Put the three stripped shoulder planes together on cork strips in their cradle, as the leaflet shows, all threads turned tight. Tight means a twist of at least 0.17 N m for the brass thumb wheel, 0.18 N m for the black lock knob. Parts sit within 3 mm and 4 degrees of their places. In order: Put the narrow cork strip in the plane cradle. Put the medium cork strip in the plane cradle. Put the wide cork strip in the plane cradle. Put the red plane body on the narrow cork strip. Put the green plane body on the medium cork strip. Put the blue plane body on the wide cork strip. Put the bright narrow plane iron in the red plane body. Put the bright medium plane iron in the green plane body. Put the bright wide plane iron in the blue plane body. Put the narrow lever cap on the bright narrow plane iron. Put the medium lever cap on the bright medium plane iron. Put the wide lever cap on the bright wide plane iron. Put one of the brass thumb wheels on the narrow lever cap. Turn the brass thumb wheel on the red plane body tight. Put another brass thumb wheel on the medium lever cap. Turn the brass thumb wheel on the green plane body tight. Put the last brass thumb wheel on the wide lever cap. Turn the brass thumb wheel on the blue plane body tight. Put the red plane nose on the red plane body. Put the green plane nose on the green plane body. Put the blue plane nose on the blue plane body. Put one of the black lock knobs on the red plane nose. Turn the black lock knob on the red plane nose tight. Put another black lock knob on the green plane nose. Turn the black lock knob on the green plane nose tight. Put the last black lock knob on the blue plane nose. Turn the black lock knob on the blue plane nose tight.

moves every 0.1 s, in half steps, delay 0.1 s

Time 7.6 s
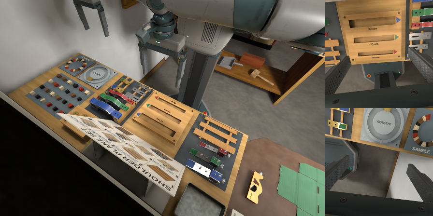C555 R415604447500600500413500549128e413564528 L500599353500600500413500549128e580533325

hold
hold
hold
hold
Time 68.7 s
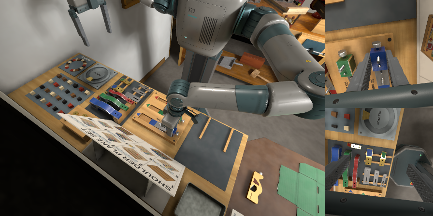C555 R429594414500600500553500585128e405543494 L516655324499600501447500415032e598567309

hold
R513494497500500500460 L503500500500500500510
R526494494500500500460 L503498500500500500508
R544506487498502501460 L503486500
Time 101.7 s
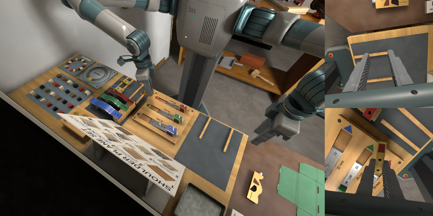C555 R493641370514599499512500599017e418552421 L591624304500600500447500415040e672560330

R625508471498552491500
R607514475496546493500
R581522481496534495500e553510439
R555526488496526495500
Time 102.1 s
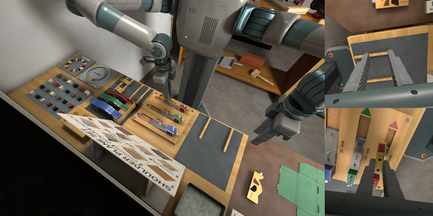C555 R514642364517598493542500591017e430552406 L591624304500600500447500415040e672560330

R532526494
R514520498499508498500
R506512500
hold
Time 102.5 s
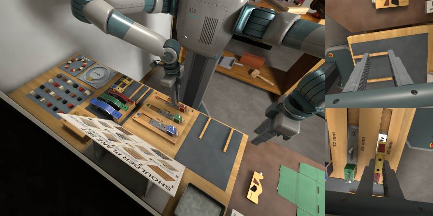C555 R522647362517598489553500585017e435554400 L591624304500600500447500415040e672560330

hold
hold
hold
R500506503
R500514503
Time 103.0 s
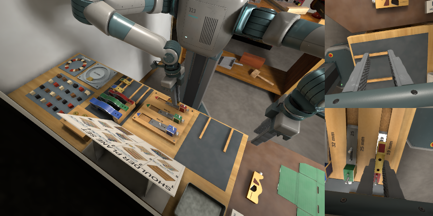C555 R522647362517598489553500585017e436555399 L591624304500600500447500415040e672560330

R500520503
R500518503
R500516503
R500514503499500498500
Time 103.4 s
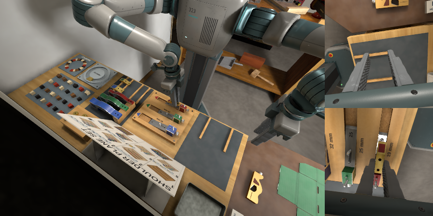C555 R522651362517598489553500585017e436557399 L591624304500600500447500415040e672560330

R500514503
R498512504
R498510504
R498508501
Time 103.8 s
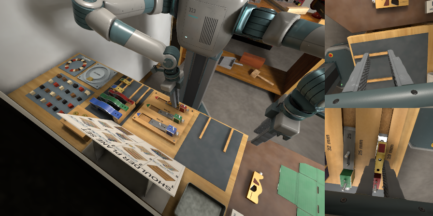C555 R522653362518598489553500585017e435560399 L591624304500600500447500415040e672560330

R500506503
R500506503
R498502504
hold
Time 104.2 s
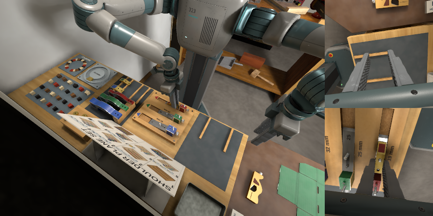C555 R522655362518598489553500585017e435561398 L591624304500600500447500415040e672560330

hold
hold
R500498503500500500519
hold
